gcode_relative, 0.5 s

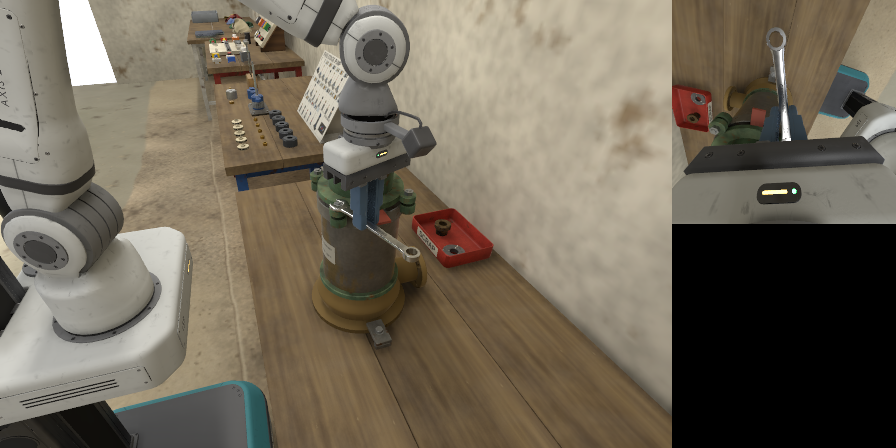R 478 -114 292, 0 1 -100, -93 -37 0, 13. Base. Camera 328 -515 582, 21 79 -58, 96 -26 -2

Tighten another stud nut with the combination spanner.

G91 G1 X-20.7 Y-5.0 Z0.1 A0.0 B0.5 C-19.3 S0.2
